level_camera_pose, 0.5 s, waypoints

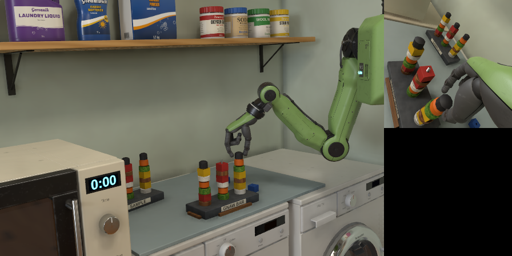R 139 327 1392, 0 100 0, -98 0 17, 17, tips 5 25 125, 24 67 126, 7 45 69, -10 42 62. Base. Camera 508, -1 17 99, 100 5 0
R535582598500600500402500517017t500500500i500500500m500500500r500500500 B500500500

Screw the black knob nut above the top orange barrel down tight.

R535582598500600500402500517001t502517499i500482497
